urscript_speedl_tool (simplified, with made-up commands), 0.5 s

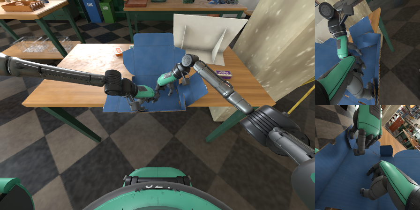R 37 444 398, 3 100 0, -99 3 11, 29, tips 15 17 125, 15 77 125, 6 43 74, -10 40 66, -22 39 59. L -44 422 297, 0 100 0, -82 0 -57, 28, tips 16 -17 107, 16 -77 108, 6 -44 75, -10 -41 66, -22 -39 60. Base. Head 0 46. Camera 1263, 0 81 58, 100 0 0

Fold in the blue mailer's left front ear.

right: speedl(in_tool([0.000, 0.000, 0.000, 0.00, 0.00, 0.00]), a=5)
right: rq_move(157)
right: set_thumb([0.000, 0.000, 0.000])
right: set_index([0.000, 0.000, 0.000])
right: set_middle([0.000, 0.000, 0.000])
right: set_ring([0.000, 0.000, 0.000])
right: set_little([0.000, 0.000, 0.000])
left: speedl(in_tool([-0.070, -0.009, -0.033, 0.26, -0.01, -0.20]), a=5)
left: rq_move(180)
left: set_thumb([0.000, 0.002, 0.000])
left: set_index([0.000, 0.000, 0.000])
left: set_middle([0.000, 0.000, 0.000])
left: set_ring([0.000, 0.000, 0.000])
left: set_little([0.000, 0.000, 0.000])
set_base([0.000, 0.000, 0.000])
set_head([0.00, 0.00])
